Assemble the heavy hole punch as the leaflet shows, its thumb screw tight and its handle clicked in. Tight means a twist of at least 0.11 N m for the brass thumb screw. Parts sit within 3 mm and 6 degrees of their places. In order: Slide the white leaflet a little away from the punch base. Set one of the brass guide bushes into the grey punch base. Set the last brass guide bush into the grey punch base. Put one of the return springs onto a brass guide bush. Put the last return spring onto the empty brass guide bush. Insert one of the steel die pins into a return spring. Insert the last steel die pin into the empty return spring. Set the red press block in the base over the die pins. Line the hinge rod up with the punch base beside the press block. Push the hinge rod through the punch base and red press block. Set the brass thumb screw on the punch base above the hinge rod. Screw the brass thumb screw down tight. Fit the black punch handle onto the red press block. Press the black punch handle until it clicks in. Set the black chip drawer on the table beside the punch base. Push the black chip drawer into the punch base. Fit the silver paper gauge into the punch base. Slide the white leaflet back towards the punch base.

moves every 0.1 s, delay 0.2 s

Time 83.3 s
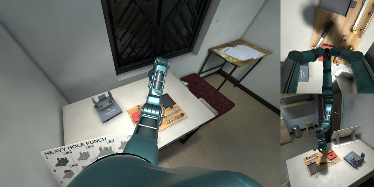C550 R525647384503600494520493402013t500485652i512507652m487508652e511612311 E474550

R498500500i492494495m508494495 B500500541
Ri492494495m508494495 B500500553
Ri492494496m507494496 B500500562
Ri492494495m507494496 B500500569
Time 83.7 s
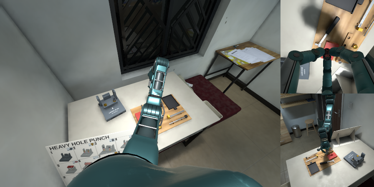C550 R524647384502600494520493402013t500485652i512507652m487507652e509612311 E474550

R499499500i492494495m507494496 B500500574
Ri492494495m507494496 B500500577
Ri492494496m507494496 B500500577
Ri492494496m507494496 B500500574
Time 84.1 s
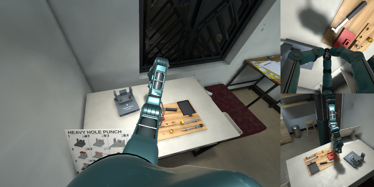C550 R524647384503600494520493402013t500485652i512507652m487507652e508612311 E474550

Ri492494496m507494496 B500500568
Ri492494495m507494496 B500500561
Ri492493495m507494496 B500500550
Ri492493495m507494496 B500500538
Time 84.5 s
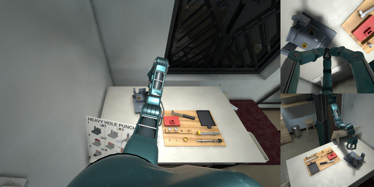C550 R524647384503600494520493402013t500485652i513507652m487507652e509612311 E474550

R501500499i492494495m507494496 B500500525
R502500499i492494495m507494496
R503500500i492493495m507494496
R502500500i492493496m507494496
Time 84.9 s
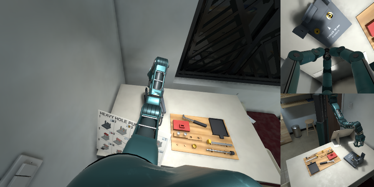C550 R524647384503600494520493402013t500485652i512507652m487507652e511612311 E474550

Ri492493496m507494496
Ri492493495m507494496
Ri492493495m507494496
Ri492493495m507494496
